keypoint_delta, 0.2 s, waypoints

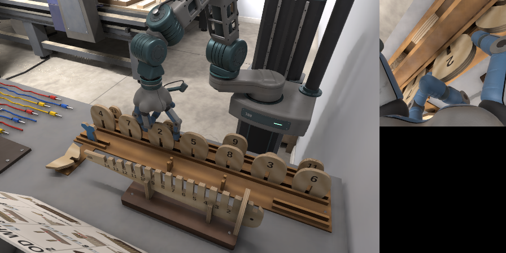R -97 502 606, 0 100 0, -39 0 -92, 83, tips 0 -126 136, 74 0 157, 0 -23 98, -31 0 160. Base. Camera 578, 2 63 78, 100 -3 0

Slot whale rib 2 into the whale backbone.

R500494500500501500500501500t500500500i483500501m500500501r511500496 B500500500
